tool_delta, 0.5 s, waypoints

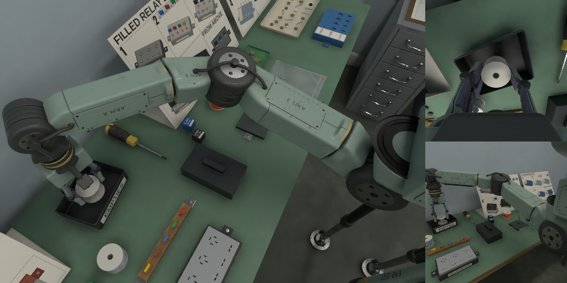R -301 624 266, 0 100 0, 65 0 76, 53. Base. Camera 694, -1 85 53, 100 1 0

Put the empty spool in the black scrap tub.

R499500525500500500491 B500500500
